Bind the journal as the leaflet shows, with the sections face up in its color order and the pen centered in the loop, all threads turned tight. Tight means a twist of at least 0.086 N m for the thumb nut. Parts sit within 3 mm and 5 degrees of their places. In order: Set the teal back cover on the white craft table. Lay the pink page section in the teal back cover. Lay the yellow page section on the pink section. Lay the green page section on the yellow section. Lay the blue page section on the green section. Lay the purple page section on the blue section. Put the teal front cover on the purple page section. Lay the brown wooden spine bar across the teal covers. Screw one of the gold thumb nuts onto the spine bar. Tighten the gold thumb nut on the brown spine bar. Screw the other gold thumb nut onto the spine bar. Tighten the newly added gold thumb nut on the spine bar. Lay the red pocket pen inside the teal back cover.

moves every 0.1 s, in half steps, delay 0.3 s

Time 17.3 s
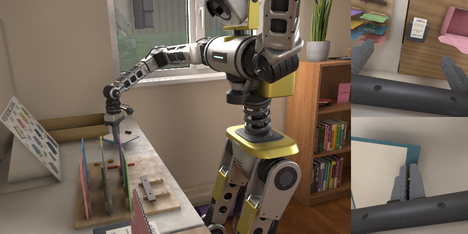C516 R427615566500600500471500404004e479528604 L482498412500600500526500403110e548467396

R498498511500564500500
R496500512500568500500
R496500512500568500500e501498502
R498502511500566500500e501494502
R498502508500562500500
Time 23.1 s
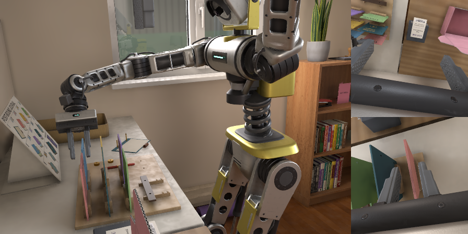C516 R429585441516582445404501473030e462532530 L482498412500600500526500403110e548467396

hold
R500500500500500500470
R500500500
hold
hold
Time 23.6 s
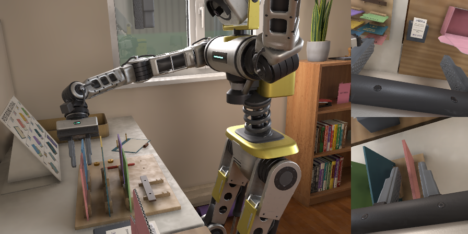C516 R430587440516582445404500473016e463533528 L482498412500600500526500403110e548467396

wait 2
R500466500
R500428500
R500404500
R500396500
R500390500500500500500
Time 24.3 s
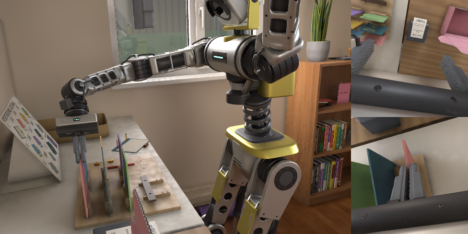C516 R430580440516582445404500473003e462529530 L482498412500600500526500403110e548467396

R500390500
R502396499
R502406499
R500426500497502499500
R498450501491504497500
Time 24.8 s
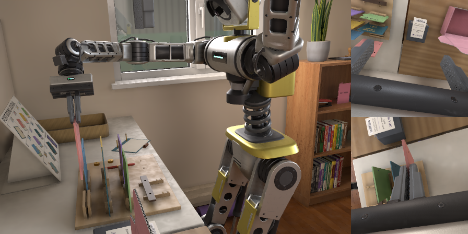C516 R430550440515582445404500473003e462514529 L482498412500600500526500403110e548467396

R493472504478510493500e487504546
R487488509466518489500e477524575
R480500525455526482500
R475506543444532477500
R468508569440538470500
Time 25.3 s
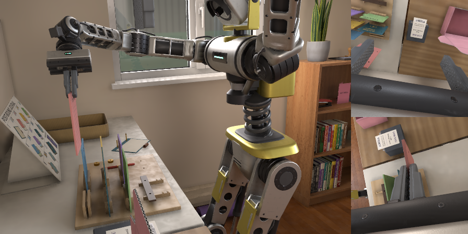C516 R428538441514572432402501481003e460512537 L482498412500600500526500403110e548468396

R467506591439540466500
R472502607443540468500
R478500612449538469500
R486500617454534470500
R490500619458530472500
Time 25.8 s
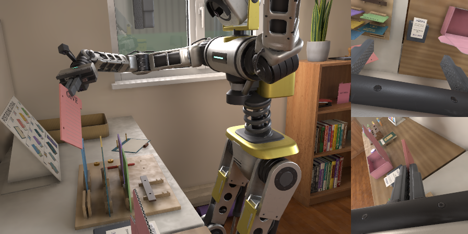C516 R420540461496523403404526510003e463536574 L482498412500600500526500403110e548468396

R497502619461528473500
R503508618466526474500
R507512613470524476500
R509516609472522480500e591538551
R511522608474520481500
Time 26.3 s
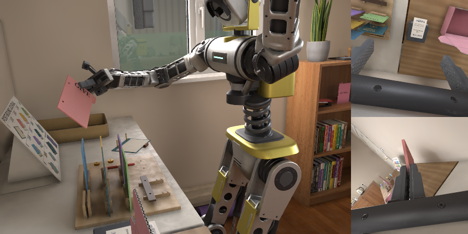C516 R419540495468491406420557521003e485554599 L482498412500600500526500403110e548468396

R514526608475518480500
R517534611475518480500
R521542613475516480500
R522550610478516481500
R522554607481516482500
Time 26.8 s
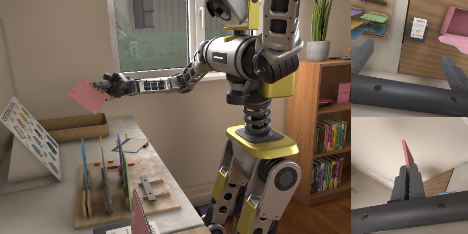C516 R423547525447478418438576520003e511562611 L482498412500600500526500403110e548468396

R523560604481514482500
R525566603482512480500
R525574601482512480500
R526578598485510481500
R528584594487508480500
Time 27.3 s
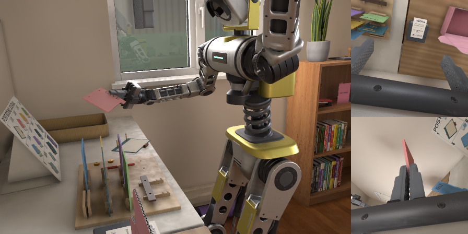C516 R430562554433476430456589513003e535565613 L482498412500600500526500403110e548468396

R528588590487508480500
R527594585489508479500e518498498
R528596582489506476500e506496501
R525596575491504475500e494500502
R523594564494502476500e484502501
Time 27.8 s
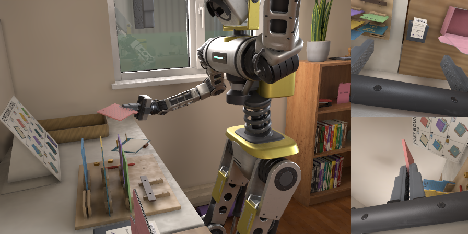C516 R437585579423482438474597504003e545565612 L482498412500600500526500403110e548467396

R518582550496500476500
R514566536499500477500
R509542521499500484500
hold
R500502500
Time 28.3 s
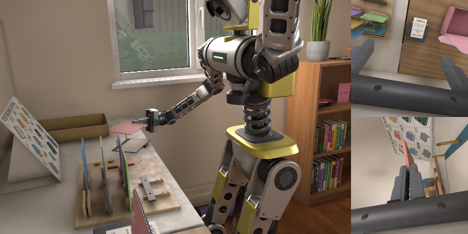C516 R443606594420496440495600499003e542565612 L482498412500600500526500403110e548467396

hold
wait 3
R498510501
R498522501
R500524500
R502518499501500497500
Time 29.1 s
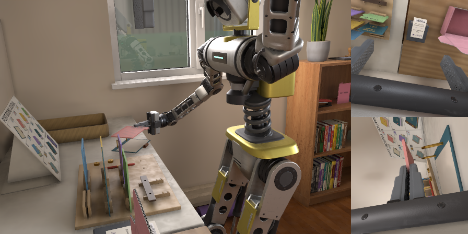C516 R443610596420499440500600499003e541565613 L482498412500600500526500403110e548467396

R500512500
R500510500
R500508500
R500506500
R500506500
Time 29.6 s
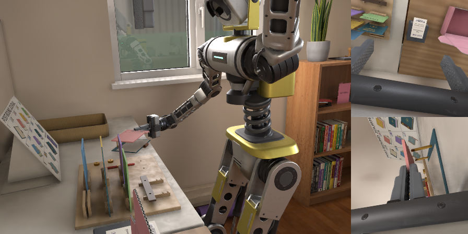C516 R443615596420500440501600499003e538567611 L482498412500600500526500403110e548467396

R500508500
hold
R500502500
hold
hold
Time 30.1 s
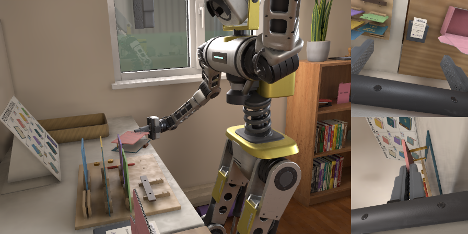C516 R443617596420500440501600499003e537569610 L482498412500600500526500403110e548467396

R500514500506500498500
R500528500512500497510
R500520500
hold
hold
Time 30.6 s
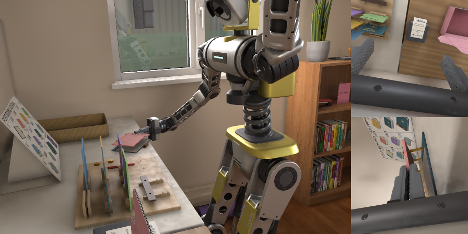C516 R443620596420503440502600503004e537569610 L482498412500600500526500403110e548467396

R500500500
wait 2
R501498502509500485500
R502498503516500470500
R518496512512500475500
R533498524507500486500
R539492530
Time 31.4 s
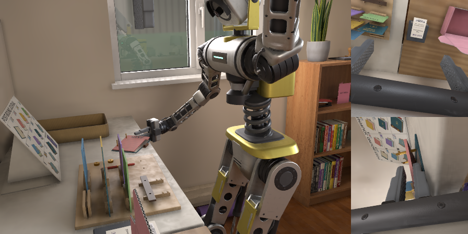C516 R443621597421514441510599509014e538563614 L482498412500600500526500403110e548467396

R536480529
R524454518499500503500
R509432503500498507500
R498434494498496518500
R494446487495492532516
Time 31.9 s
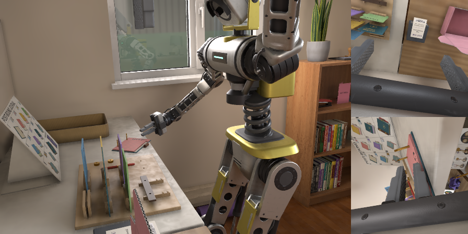C516 R452618603422524442520597514013e545553619 L482498412500600500526500403110e548467396

R489454476492490546500
R483456463492486558500
R477452443496484567500
R472448425501482571500e445570460
R468448411504480569500
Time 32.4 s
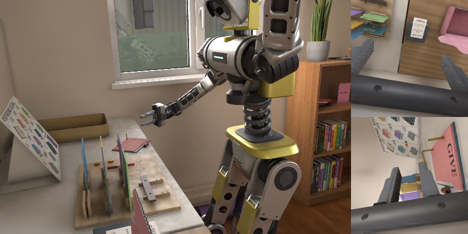C516 R451602599423500436491599511029e546560615 L482498412500600500526500403110e548467396

R467450402510478563500
R469454394515478555500
R473458389519478547500
R478464386526476540500
R482470385534472533500
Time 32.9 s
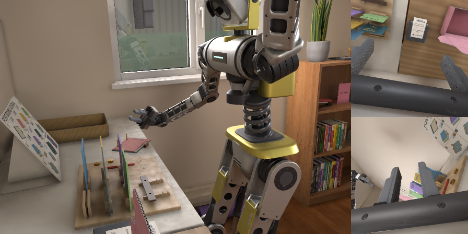C516 R443589579447463424436577507029e533574606 L482498412500600500526500403110e548467396

R491478384540464524500
R499484381546458520500
R506490381553452518500
R513494384557448518500
R513494389559450521500
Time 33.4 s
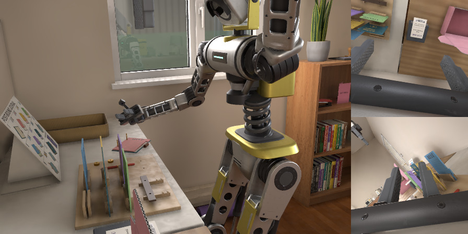C516 R438579544488476404411545499029e511573602 L482498412500600500526500403110e548467396

R507494390559454528500
R498492391558462538500
R486488394557472544500
R478484400557484547500
R473482408553492549500
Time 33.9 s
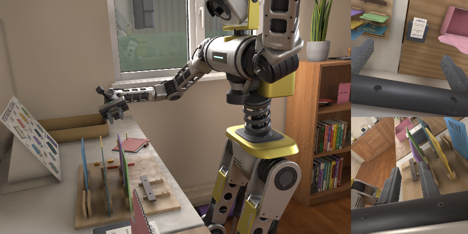C516 R440577512532531411407530477029e484563591 L482498412500600500526500403110e548467396

R473482427542496542500
R479486449530500531500
R488492474515502516500
hold
hold
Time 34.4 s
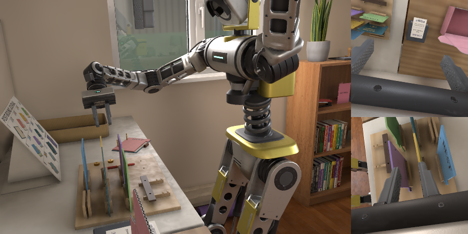C516 R433573488519579441404503473029e467550572 L482498412500600500526500403110e548467396

R500500500500500500500
R501504497
R503522491
R505540482
R505548478
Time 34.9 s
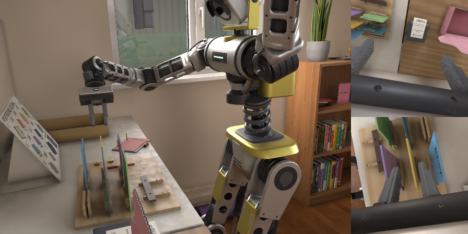C516 R433572486515582445404500473029e466549571 L482498412500600500526500403110e548467396

R505550478
R504546481
R506538484
R503522491
hold
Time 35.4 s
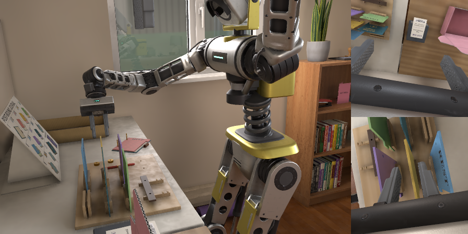C516 R433582481515582445404500473029e467553568 L482498412500600500526500403110e548467396

hold
R500498500500500500470
hold
R500500500
hold
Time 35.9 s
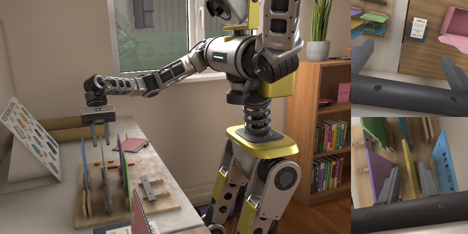C516 R434588479515582445404500473029e468555567 L482498412500600500526500403110e548467396

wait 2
R500466500
R499430503
R497404507494504499500
R497398517486508497500
R492402539477514494500
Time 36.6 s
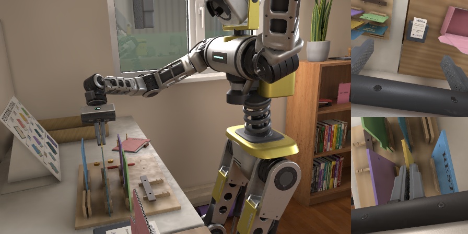C516 R434583479515582445404500473003e466552567 L482498412500600500526500403110e548467396

R486410562469520489500
R481416577467522486500
R477420585467524486500
R473428590466526484500
R470438596464528481500e545510566
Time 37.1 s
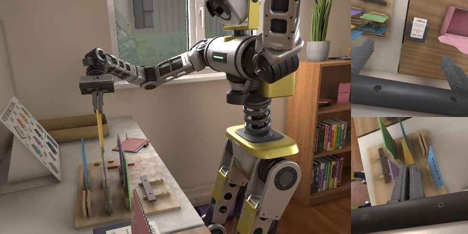C516 R432556490511569428401502486003e469548581 L482498412500600500526500403110e548467396

R467452603460530476500e552516561
R467468607456532474500
R471490610455534472500
R474512610454536470500
R481534606455534467500
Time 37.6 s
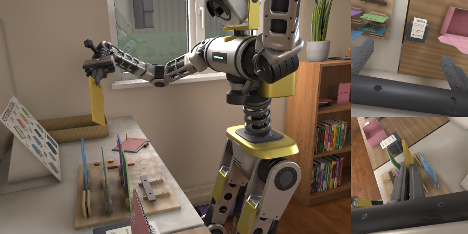C516 R424539517499538407402520509003e484551600 L482498412500600500526500403110e548467396

R491552599458532468500
R500566591460530469500e583552510
R508578585463528469500
R514584579466524470500
R520588575469522470500
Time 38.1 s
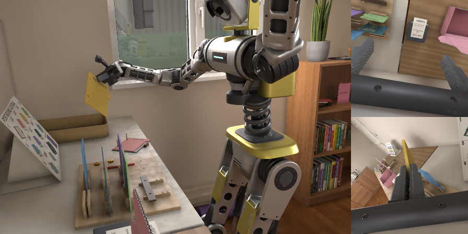C516 R419547546472501404419554524003e507561610 L482498412500600500526500403110e548467396

R527590571471522471500
R532594570473520470500
R535594568473520470500
R538594566476520470500
R543594565479518468500
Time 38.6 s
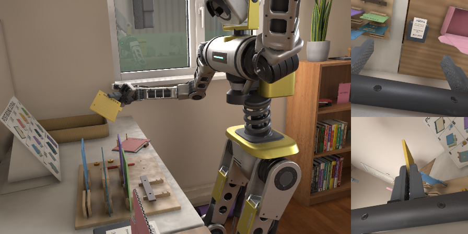C516 R425570568449485416444580520003e526572607 L482498412500600500526500403110e548467396

R544592564479518468500
R545590561480518465500
R543586558482518462500
R535572546486516464500
R524554532491512468500
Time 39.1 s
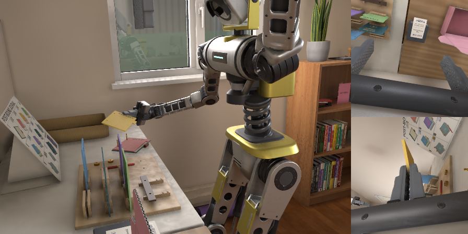C516 R435593585431485429470595510003e537575604 L482498412500600500526500403110e548467396

R513530516494506480500
R505510504
hold
hold
hold
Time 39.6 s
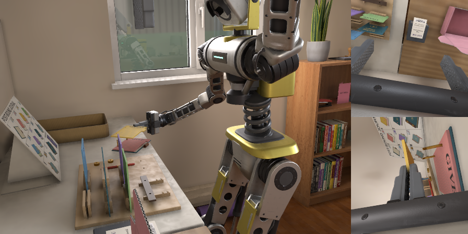C516 R443610596421500439500600500003e544574605 L482498412500600500526500403110e548467396

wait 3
R501510502500502500500
R504520502
R504522502500502500500
R501518502
R500514500
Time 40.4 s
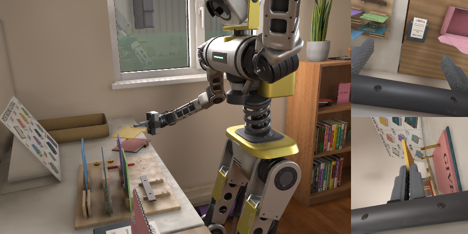C516 R443611596420500440500600500003e544574604 L482498412500600500526500403110e548467396

R500510500
R500508500
R500506500
R500506500
R500508500
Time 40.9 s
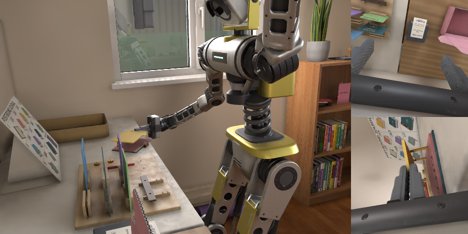C516 R444616597420500440500600500003e542576602 L482498412500600500526500403110e548467396

hold
hold
R500500500
hold
R500502500
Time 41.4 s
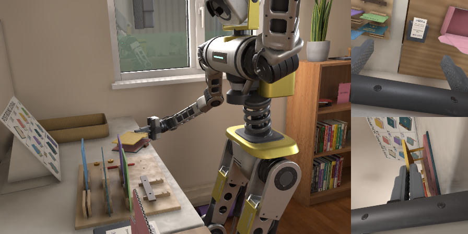C516 R444618597420500440500600500003e541577602 L482498412500600500526500403110e548467396

R500510500506500498500
R501520502511500495510
R501514502508500497500
hold
hold
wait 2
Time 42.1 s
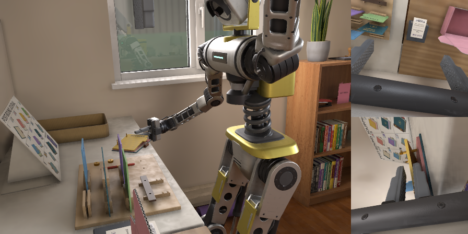C516 R444620597420505441502600505014e540576602 L482498412500600500526500403110e548467396

R500498500508500483500
R504498502515500469500
R520496513512500475500
R535496525507502488500
R539488530
R536472526
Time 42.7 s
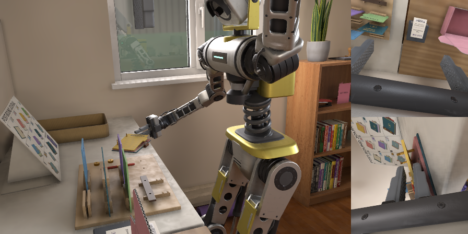C516 R446620598422522442517598513014e545569608 L482498412500600500526500403110e548467396

R523444514498496501500
R508420495497492507516
R496426457493482522500
R493444423489470534500
R493456397489464538500
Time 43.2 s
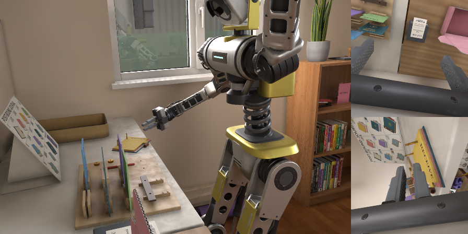C516 R453608602423522440517598514021e554560613 L482498412500600500526500403110e548467396

R494462382494464535500
R495464376498466533500
R499466374502468532500
R502468375504468531500
R505468377505466530500
